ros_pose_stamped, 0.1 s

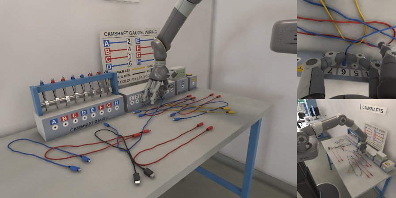R 723 178 902, 4 2 -100, -33 94 0, 0, tips 0 -15 160, 30 94 177, 0 7 160, -30 94 177. Base. Camera -194 713 1255, 84 -43 -33, -46 -89 -4
pose: {position: {x: 0.7234, y: 0.1784, z: 0.9021}, orientation: {x: -0.166, y: 0.986, z: 0.005, w: 0.021}}
gripper: {position: 0.0000}
thumb: {thumb_x: 0.0000, thumb_y: -0.0149, thumb_z: 0.1599}
index: {index_x: 0.0303, index_y: 0.0942, index_z: 0.1767}
middle: {middle_x: 0.0000, middle_y: 0.0074, middle_z: 0.1596}
ring: {ring_x: -0.0303, ring_y: 0.0942, ring_z: 0.1767}
base: {forward: 0.0000, left: 0.0000, turn_left: 0.000}

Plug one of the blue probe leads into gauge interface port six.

pose: {position: {x: 0.7235, y: 0.1786, z: 0.9045}, orientation: {x: -0.167, y: 0.986, z: 0.005, w: 0.021}}
gripper: {position: 0.0036}
thumb: {thumb_x: 0.0000, thumb_y: -0.0179, thumb_z: 0.1598}
index: {index_x: 0.0303, index_y: 0.0941, index_z: 0.1768}
middle: {middle_x: 0.0000, middle_y: 0.0104, middle_z: 0.1596}
ring: {ring_x: -0.0303, ring_y: 0.0941, ring_z: 0.1768}
base: {forward: 0.0001, left: 0.0000, turn_left: 0.000}
